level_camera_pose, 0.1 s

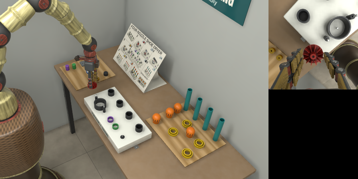R -209 1235 1365, -1 100 0, -15 0 -99, 54. Base. Camera 2144, 3 69 73, 100 -4 0
R448809591499600500485500401054 B500500500

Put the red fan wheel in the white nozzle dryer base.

R455806579499600500474499403051
